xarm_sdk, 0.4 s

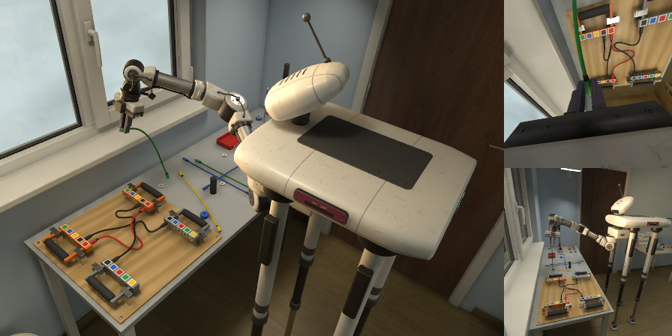R 822 88 386, 12 22 -97, -99 2 -12, 12. Base. Camera -240 837 1155, 44 -67 -60, -80 -59 7
arm.set_servo_cartesian([822.3, 88.3, 385.5, -172.8, 12.6, -89.4])
arm.set_gripper_position(95)
base.move(0.0, 0.0, 0.0)

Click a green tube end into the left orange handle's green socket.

arm.set_servo_cartesian([833.6, 202.0, 357.8, -171.0, 21.1, -87.3])
arm.set_gripper_position(1)
base.move(-0.1, 0.0, 0.0)
